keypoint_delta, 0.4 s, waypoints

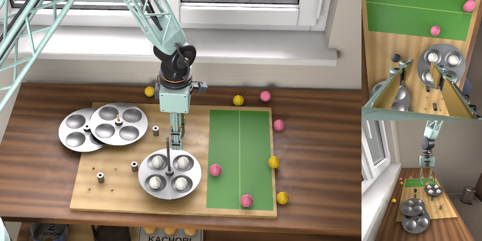R -40 1374 1165, 0 100 0, -10 0 -99, 54. Base. Camera 1509, -2 75 67, 100 2 0

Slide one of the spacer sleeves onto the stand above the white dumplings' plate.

R376531485512500486487501516 B500500500
